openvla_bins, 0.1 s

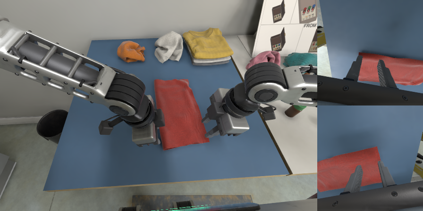R 147 65 465, -25 52 82, 7 85 -52, 36. L -9 83 452, 24 49 84, -7 -85 52, 36. Base. Head -5 55. Camera 544, 0 -57 -82

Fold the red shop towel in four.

126 134 131 128 128 128 77 136 134 132 128 128 128 82 128 128 128 128 128
